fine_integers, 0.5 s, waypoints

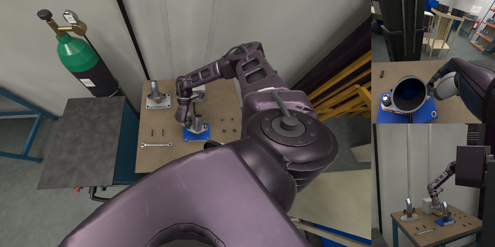R 320 -190 114, -40 -18 -90, -41 91 0, 4, tips 13 28 104, 13 50 106, 6 38 52, -8 36 47, -18 35 43. Base. Head -32 66. Camera 102 -35 735, 35 -22 -91, -53 -85 0
31979,-19013,11398,5586,-26377,1356,377,1277,2784,10446,1307,5015,10552,576,3828,5246,-835,3575,4727,-1836,3502,4261,0,0,0,-5600,11506

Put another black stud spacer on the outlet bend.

32017,-19005,10894,5583,-26381,1359,0,1362,4094,10010,1515,3795,10075,574,3827,5234,-849,3503,4803,-1806,3506,4249,-2,7,2,-5581,11498
